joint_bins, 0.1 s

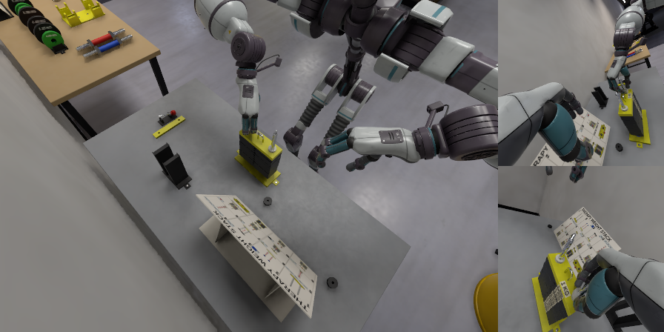R joints 140 52 -114 133 68 -50 52, 576 -63 234, 0 0 -100, 77 64 0, 20, tips 21 38 153, 34 78 154, 9 78 155. L joints 149 83 -107 124 114 -47 -15, 596 266 386, 18 -24 -95, -58 76 -30, 66, tips 22 -15 153, 30 -101 154, 5 -102 155. Torso joints 438. Base. Camera 983 300 881, -38 -33 -87, -70 72 3

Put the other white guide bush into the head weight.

126 128 128 128 125 128 129 41 128 128 128 128 128 128 128 128 128 128 128 128 128 128 128 128 142 128 128 128 128 128 128 128 128 128 128 128 128 128
